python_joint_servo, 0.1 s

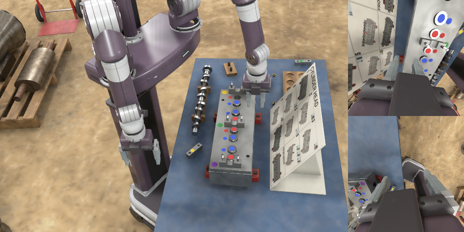R joints 33 18 37 119 2 6 18, 283 -334 231, 1 0 -100, -79 -61 0, 94. L joints -9 37 26 100 1 17 -52, 424 130 200, 0 -1 -100, -87 -50 0, 38. Torso joints 903. Base. Camera 975 -797 1196, -53 49 -69, 75 65 -12
right.servo_j([0.581, 0.316, 0.640, 2.076, 0.030, 0.102, 0.307])
right.gripper.move(0.094)
left.servo_j([-0.155, 0.647, 0.460, 1.737, 0.019, 0.290, -0.909])
left.gripper.move(0.038)
torso.move(0.903)
base.move(0.000, 0.000, 0.000)

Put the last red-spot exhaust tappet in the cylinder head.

right.servo_j([0.580, 0.315, 0.640, 2.077, 0.024, 0.101, 0.314])
left.servo_j([-0.011, 0.654, 0.484, 1.753, -0.013, 0.248, -1.022])
